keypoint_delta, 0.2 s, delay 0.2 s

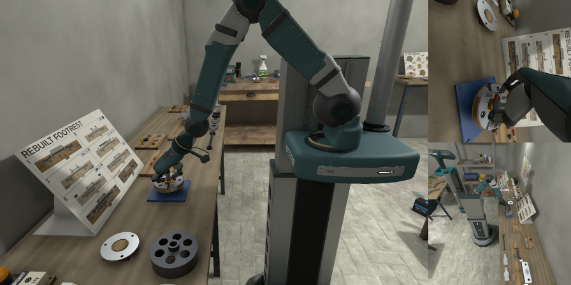R -175 444 739, -8 89 44, -91 12 -40, 14, tips 17 27 107, 17 66 108, 6 44 63. Base. Camera 508, -2 39 92, 100 4 0

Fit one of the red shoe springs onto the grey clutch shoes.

R500503500487502494512499505t500505498i501494497m500500500 B500500500
